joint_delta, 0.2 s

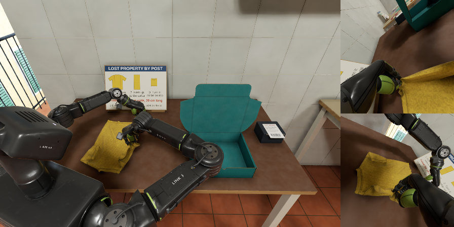R joints 97 34 -89 112 -91 56 -167, 420 8 907, 0 0 -100, 38 92 0, 0, tips 15 52 119, 23 59 126, 2 53 124, -12 50 122, -28 52 109. L joints 86 23 -82 49 107 -56 -38, 669 105 855, 5 -8 -100, -55 83 -9, 0, tips 18 -46 122, 21 -59 127, 3 -49 124, -12 -48 121, -27 -50 109. Torso joints 294. Base. Camera -100 -420 1572, 74 31 -60, 38 -92 -1

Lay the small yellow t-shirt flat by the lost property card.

R495514500504498496500500t506527482i496474488m502490495r500500500l500500500 L501494499494498499500500t504465477i498531485m501507496r500500500l500500500 B500500500
